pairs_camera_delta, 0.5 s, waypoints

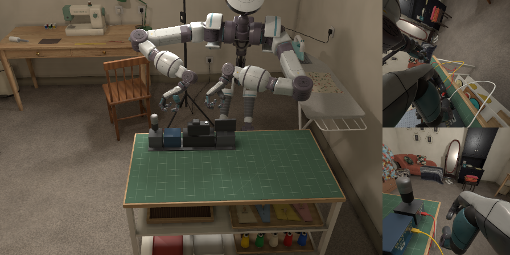R -137 -98 2206, -5 98 20, -99 -8 10, 9, tips 24 37 133, 26 79 135, 9 54 92. L 155 -116 2205, 14 99 1, 98 -14 -14, 10, tips 24 -37 133, 26 -80 135, 8 -54 93. Base. Camera 1319, -1 -81 -58

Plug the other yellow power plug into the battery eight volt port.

R: position x=-1 y=-8 z=+1 rotation rx=+0.2 ry=+0.1 rz=+0.1 grip=-1 thumb thumb_x=+0 thumb_y=+0 thumb_z=+0 index index_x=+0 index_y=+0 index_z=+0 middle middle_x=+0 middle_y=+0 middle_z=+0 | L: position x=+0 y=-1 z=+1 grip=+1 thumb thumb_x=+0 thumb_y=+0 thumb_z=+0 index index_x=+0 index_y=+0 index_z=+0 middle middle_x=+0 middle_y=+0 middle_z=+0 | base forward=+0 left=+0 turn_left=+0.0
